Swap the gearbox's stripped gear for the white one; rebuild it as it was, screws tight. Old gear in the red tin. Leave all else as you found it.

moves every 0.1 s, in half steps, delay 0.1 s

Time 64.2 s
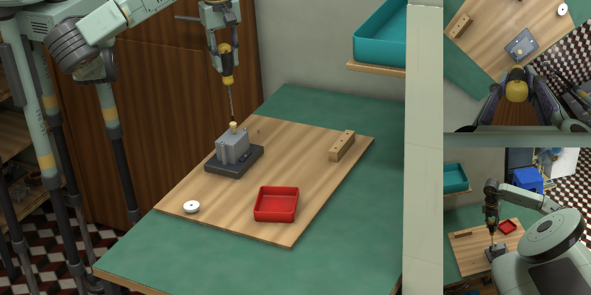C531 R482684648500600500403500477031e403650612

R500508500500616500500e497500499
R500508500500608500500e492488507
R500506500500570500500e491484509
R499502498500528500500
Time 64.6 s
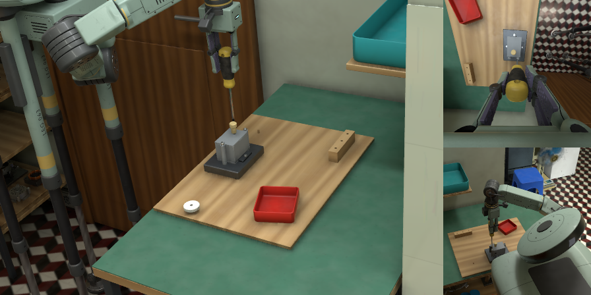C531 R482686648500600500415500553031e402649612

R500500500
hold
R498500501500500500500
R497502504
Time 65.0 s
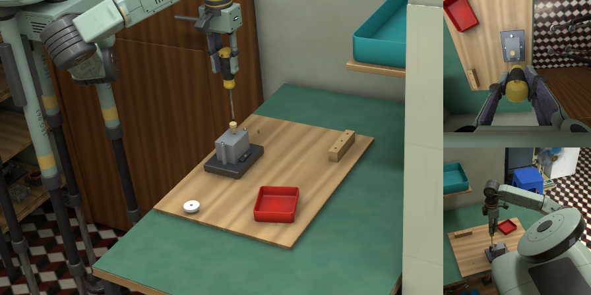C531 R482686648500600500418500557031e402648613

R497504504
R499506503
R500506500
R500506500
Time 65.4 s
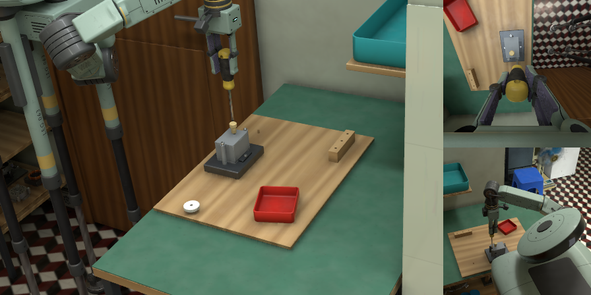C531 R481687648500600500418500557031e401648613

R500506500500492500500
R498506501500452500500
R498504501500406500500
R502504499501384502500e537564472
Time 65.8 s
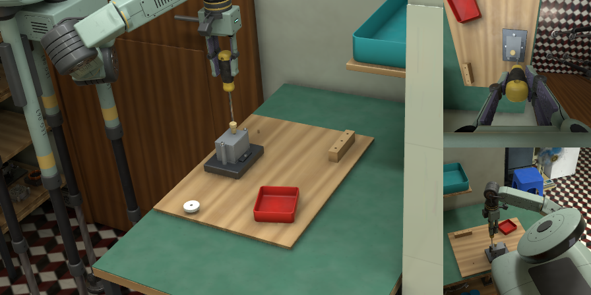C531 R481689648501600499408501538031e402651612

R500506500501376502500e538560477
R501506502501376502500e518532488
R498506501500378500500e501506497
R500506500501378502500e496498500
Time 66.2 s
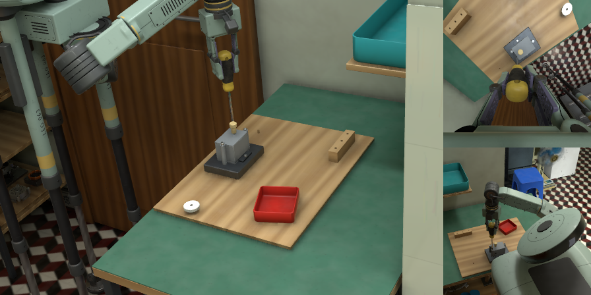C531 R481689649500600500412500453031e408660608

R500506500501378502500e499504498
R500506500501380502500e503508496
R498506501500378500500e499504498
R498506501500380500500e497502499
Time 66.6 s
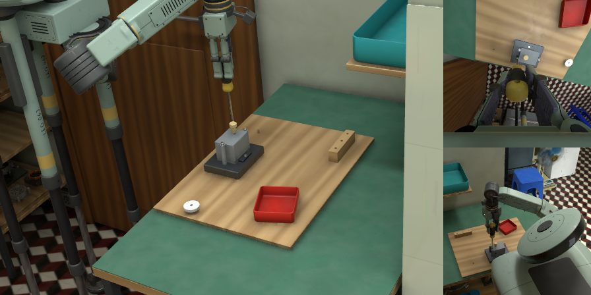C531 R481689649500600500479500402031e408660607

R500506500501376502500e497500499
R499506498501376502500e499504498
R499506498501376502500e496500500
R497506499500380500500e497502499
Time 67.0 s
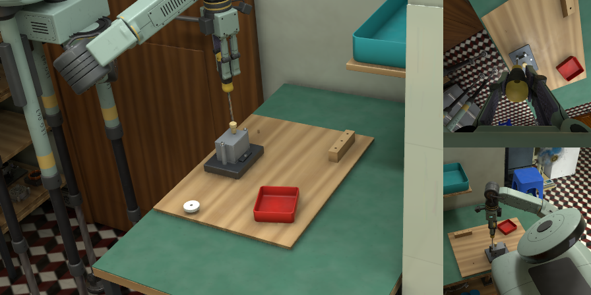C531 R481689649500600500563500422031e408660607

R501506497501378502500e503508496
R501506497501378502500e502502499
R503506501499378503500e497494502
R500506500500380500500e497496502
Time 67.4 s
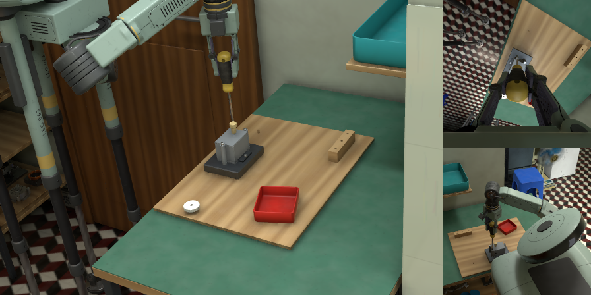C531 R481689648500600500600500499031e408661607

R499506498500378500500e501506497
R499506498500376500500e499504498
R500506500500378500500e500500500
R503506501499378503500e503506498
